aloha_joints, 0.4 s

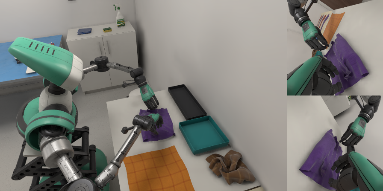R joints 87 69 -61 117 90 -55 -42, 568 -180 57, 41 -6 -91, 20 98 3, 20, tips 15 30 124, 21 65 125, 4 65 125, -12 66 121, -28 68 110. L joints 102 40 -77 100 93 -55 -48, 597 10 53, 41 -6 -91, 11 99 -2, 20, tips 15 -30 124, 21 -65 126, 4 -65 126, -12 -66 122, -28 -68 109. Torso joints 88. Base. Camera 391 -791 802, 15 77 -63, 97 -24 -5
[1.780, 0.699, -1.343, 1.746, 1.619, -0.958, -0.829, 0.21, 0.015, -0.030, 0.124, 0.021, -0.065, 0.126, 0.004, -0.065, 0.126, -0.012, -0.066, 0.122, -0.028, -0.068, 0.109, 1.524, 1.204, -1.063, 2.044, 1.573, -0.966, -0.728, 0.21, 0.015, 0.030, 0.124, 0.021, 0.065, 0.125, 0.004, 0.065, 0.125, -0.012, 0.066, 0.121, -0.028, 0.068, 0.110, 0.088, 0.000, 0.000, 0.000]

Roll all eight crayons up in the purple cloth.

[1.747, 0.747, -1.357, 1.834, 1.563, -0.919, -0.796, 0.23, 0.015, -0.028, 0.124, 0.021, -0.065, 0.126, 0.004, -0.065, 0.126, -0.012, -0.066, 0.122, -0.028, -0.068, 0.109, 1.484, 1.245, -1.074, 2.108, 1.535, -0.916, -0.703, 0.23, 0.015, 0.028, 0.125, 0.021, 0.066, 0.126, 0.004, 0.065, 0.125, -0.012, 0.066, 0.122, -0.028, 0.069, 0.110, 0.088, 0.000, 0.000, 0.000]
